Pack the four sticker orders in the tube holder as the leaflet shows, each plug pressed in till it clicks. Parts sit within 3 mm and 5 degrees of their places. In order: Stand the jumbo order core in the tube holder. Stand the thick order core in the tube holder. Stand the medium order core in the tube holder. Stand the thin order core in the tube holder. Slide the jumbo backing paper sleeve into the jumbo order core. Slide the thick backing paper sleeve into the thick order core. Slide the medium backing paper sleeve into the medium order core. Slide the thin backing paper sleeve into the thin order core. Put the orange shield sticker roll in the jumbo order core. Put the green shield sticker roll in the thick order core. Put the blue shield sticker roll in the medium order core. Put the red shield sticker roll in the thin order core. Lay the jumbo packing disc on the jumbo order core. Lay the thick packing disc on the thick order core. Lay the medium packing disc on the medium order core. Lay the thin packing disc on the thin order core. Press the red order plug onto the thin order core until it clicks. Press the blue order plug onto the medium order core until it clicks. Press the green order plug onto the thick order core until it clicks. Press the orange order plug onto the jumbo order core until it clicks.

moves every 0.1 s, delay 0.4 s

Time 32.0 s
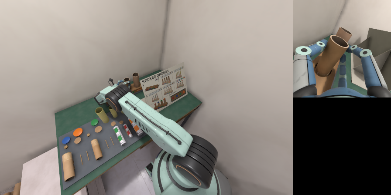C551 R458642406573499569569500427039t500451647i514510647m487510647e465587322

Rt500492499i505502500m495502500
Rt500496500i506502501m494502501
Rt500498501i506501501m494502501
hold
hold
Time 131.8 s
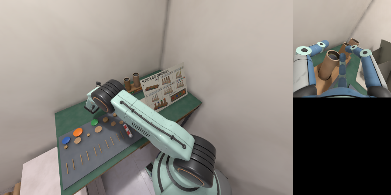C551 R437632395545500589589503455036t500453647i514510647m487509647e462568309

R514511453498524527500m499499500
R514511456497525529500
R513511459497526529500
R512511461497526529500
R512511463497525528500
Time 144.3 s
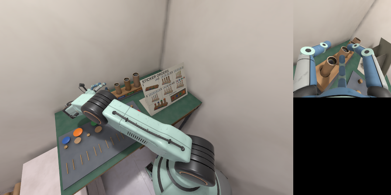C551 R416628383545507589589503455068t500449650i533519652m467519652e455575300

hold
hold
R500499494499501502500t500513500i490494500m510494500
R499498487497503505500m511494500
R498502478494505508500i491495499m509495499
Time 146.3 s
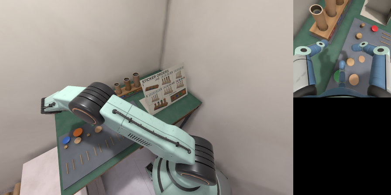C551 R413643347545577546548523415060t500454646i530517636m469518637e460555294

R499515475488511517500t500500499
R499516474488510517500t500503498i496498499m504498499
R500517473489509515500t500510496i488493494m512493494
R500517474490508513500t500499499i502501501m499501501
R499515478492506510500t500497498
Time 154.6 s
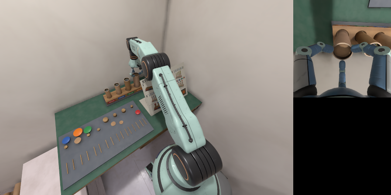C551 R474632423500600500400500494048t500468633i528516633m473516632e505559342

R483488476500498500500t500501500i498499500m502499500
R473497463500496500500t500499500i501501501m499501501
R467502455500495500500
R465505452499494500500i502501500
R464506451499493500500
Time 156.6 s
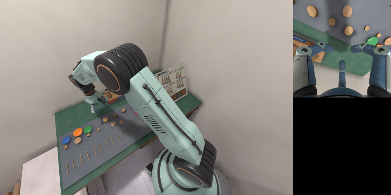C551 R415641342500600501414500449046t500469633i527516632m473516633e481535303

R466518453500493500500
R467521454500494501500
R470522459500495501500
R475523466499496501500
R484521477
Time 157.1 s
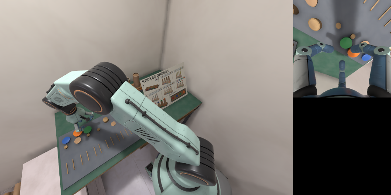C551 R394650314501600500423501436046t500469633i527516632m473516633e466545291

R492517488
R497510495
hold
R500500500
hold
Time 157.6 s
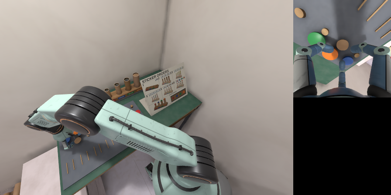C551 R383662298500600500427500432046t500469633i527516632m473516633e457555284

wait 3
R502510501
R504519502
R503520502
R501515502
R500508501
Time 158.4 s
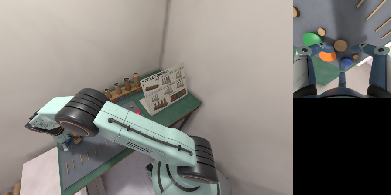C551 R382663298500600500427499432046t500469633i527516632m473516633e456556284

R500503500
hold
hold
Rt500504500i496498500m504498500
hold
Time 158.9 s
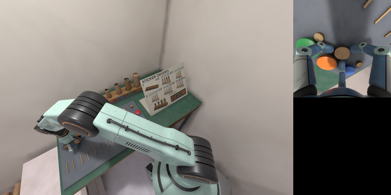C551 R383671298500600500427500432046t500469633i527516632m473516633e455560285

Ri496498500m504498500
Rt500506500i496498500m504497500
Ri496498500m504497500
Rt500499500i499499500m502499500
Rt500500498i498498498m503498498
Rt500502498i496497497m505497497
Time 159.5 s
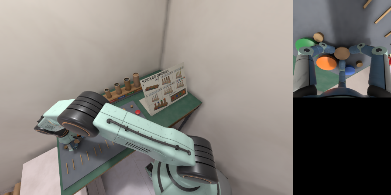C551 R383671298500600500427500432037t500473633i523513632m477513633e455560285

Rm504498497
Rt500504499i496498499
R500499500
R500495500m504498499
R501489501
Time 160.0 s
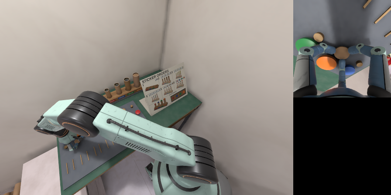C551 R383671298500600500427500432034t500474632i522512632m479512632e455560285

R504481506500501500500
R508475514500502500500
R516472527500504499500
R524471538500506499500
R529474545500508500500
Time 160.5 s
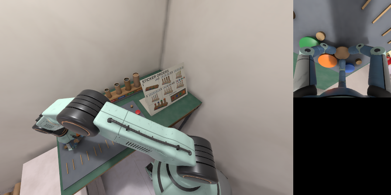C551 R384666299500600500427499432034t500475632i522513632m479513633e457556285

R530477548500509500500
R530480549500509499500
R531482550500509499500i496497498m504497498
R531484550501510500500
R531485550501511500500
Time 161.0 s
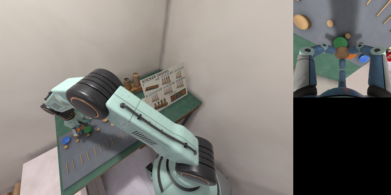C551 R395653317499600500420499440034t500475632i522513632m479513633e465546292

R531486550500511499500
R531486550500511499500
R531487550500511499500
R531488550501511500500
R532489551501510500500
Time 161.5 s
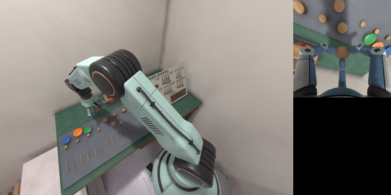C551 R414643347499600500409499458034t500475632i522513632m479513633e479539305

R532489550500510499500
R532490551500510499500
R531491551501509500500
R531492550501508500500
R531492550500508500500m503496498
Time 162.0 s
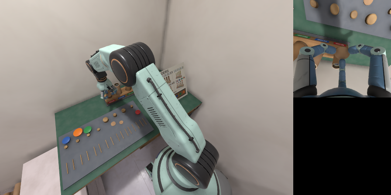C551 R431636374500600499403500477034t500475632i522513632m479513633e487540317

R529493547500506500500
R525495541501504500500
R519499530
R513501519501501499500
R506501510
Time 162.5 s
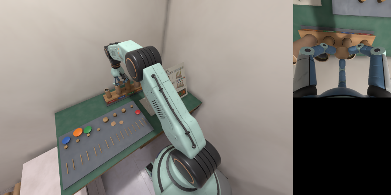C551 R448631401499600499400499492034t500474632i521513632m479512633e494549330

hold
hold
hold
hold
hold
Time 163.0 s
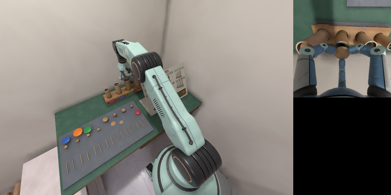C551 R454631411500600500400500494034t500474632i521513632m479512633e496555335

R500500500
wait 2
R501503500
R502506500
R502507500
R500507500
R500506500
R500504500
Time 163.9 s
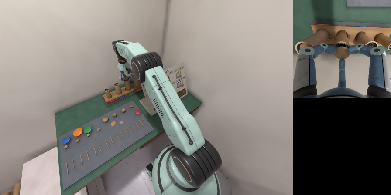C551 R455633411500600500400500494034t500474632i521513632m479512633e496555335

hold
R500501500
hold
hold
Rt500502499i497497498m503498498
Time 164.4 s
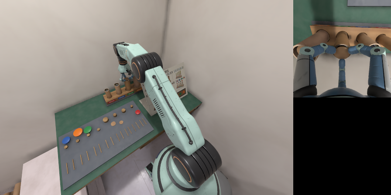C551 R455635411500600500400500494034t500474632i521513632m479512633e496556336

Rt500501500i499499500m501499500
Rt500499500i501501500m499501500
Rt500497500i503502500m497502500
Rt500494500i505503500m495503500
Ri506503500m494503500
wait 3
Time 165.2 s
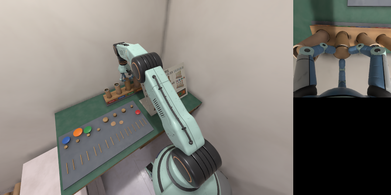C551 R455635411500600500400500494036t500473633i522513633m478513633e496556336

hold
R499491496t500504500i496498500m504498500
R497484490t500504498i493496497m506497497
R493490473500501500500t500503500i497498500m503499500
R489501456500502500500t500506497i491495496m509495496
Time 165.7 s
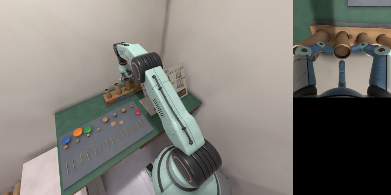C551 R455635411500600500400500494048t500468633i528516633m472516633e496556336

R487507447500503500500t500500501i501501501m499500501
R486511443499503500500
R486515443499504500500
R486517444499504500500i502501501
R485518443499504500500
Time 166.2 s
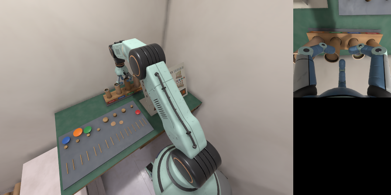C551 R450633394500600501400500497032t500474631i520512630m480512630e496541325

R485519444499504500500
R486521445499504500500
R486522446500504500500
R487525446500503500500
R487528448499503501500
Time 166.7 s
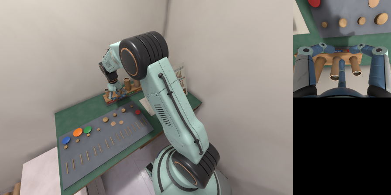C551 R442642363500600500400500504040t500472633i524514632m476514632e493531311

R488530455499503501500
R491531464499502500500
R494527476
R497520488
R499511496
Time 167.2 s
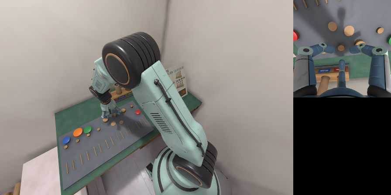C551 R435656335500600501401500511040t500472633i524514632m476514632e486530302

hold
hold
hold
hold
hold
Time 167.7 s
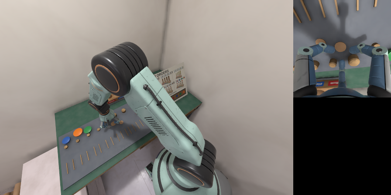C551 R434665328500600500401500512040t500472633i524514632m476514632e481534301

hold
R502509500
R504517500
R504518500
R502514501
R501508500
R500503500
hold
